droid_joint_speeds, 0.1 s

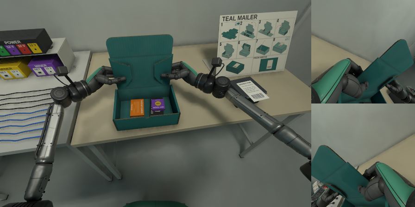R joints 44 38 -47 85 129 -23 2, 596 -31 930, -3 99 -16, 100 4 6, 2, tips 15 33 123, 21 50 124, 5 50 124, -13 51 121, -28 51 109. L joints 18 14 3 96 83 -52 16, 575 127 929, 12 -98 -18, -99 -10 -8, 2, tips 16 -35 122, 21 -52 125, 4 -52 124, -12 -54 120, -28 -51 109. Torso joints 232. Base. Head 0 42. Camera 141 0 1279, 64 0 -77, 0 -100 0

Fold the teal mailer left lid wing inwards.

[0.00, 0.00, -0.01, 0.01, -0.01, 0.01, 0.01, 1.00, 0.000, 0.000, 0.000, 0.000, 0.000, 0.000, 0.000, 0.000, 0.000, 0.000, 0.000, 0.000, 0.000, 0.000, 0.000, -0.10, 0.01, 0.02, 0.12, -0.05, 0.04, 0.09, 1.00, -0.008, 0.115, 0.048, 0.016, -0.115, 0.048, -0.017, -0.069, 0.028, 0.000, 0.000, 0.000, -0.005, -0.032, 0.007, 0.000, 0.000, 0.000, 0.00, 0.00, 0.00]
